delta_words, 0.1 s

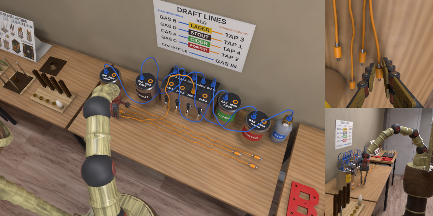R -365 1409 843, -15 99 6, -28 1 -96, 17. Base. Camera 2242, -5 85 53, 100 6 0

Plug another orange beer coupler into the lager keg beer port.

R right 23 up 28 near 52 tipnear 1 close 17 B500500500
